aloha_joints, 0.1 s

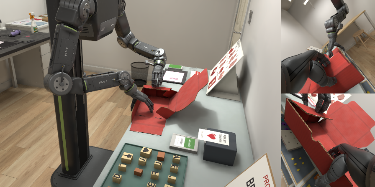R joints -8 31 -45 117 -8 -57 38, 330 -83 813, 3 1 -100, 94 34 3, 81, tips 14 -7 103, 18 88 105, 3 89 105, -11 89 102, -23 87 86. L joints -1 37 -26 105 -91 56 106, 353 91 877, 5 -41 -91, -11 90 -41, 41, tips 12 -13 104, 18 -66 105, 3 -66 105, -11 -66 102, -23 -68 92. Torso joints 835. Base. Camera 589 -1135 1430, -22 87 -44, 96 27 5
[-0.025, 0.639, -0.458, 1.837, -1.584, 0.979, 1.855, 0.51, 0.012, -0.013, 0.104, 0.018, -0.066, 0.105, 0.003, -0.066, 0.105, -0.011, -0.066, 0.102, -0.023, -0.068, 0.092, -0.144, 0.536, -0.786, 2.044, -0.135, -0.988, 0.663, 1.00, 0.014, -0.007, 0.103, 0.018, 0.088, 0.105, 0.003, 0.089, 0.105, -0.011, 0.089, 0.102, -0.023, 0.087, 0.086, 0.835, 0.000, 0.000, 0.000]

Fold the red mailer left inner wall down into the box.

[-0.017, 0.634, -0.465, 1.826, -1.590, 0.982, 1.859, 0.32, 0.012, -0.015, 0.104, 0.017, -0.066, 0.105, 0.003, -0.063, 0.106, -0.011, -0.066, 0.102, -0.023, -0.069, 0.092, -0.127, 0.531, -0.790, 2.017, -0.104, -0.994, 0.652, 1.00, 0.013, -0.006, 0.103, 0.018, 0.088, 0.105, 0.004, 0.090, 0.106, -0.011, 0.089, 0.102, -0.023, 0.087, 0.087, 0.834, 0.000, 0.000, 0.000]
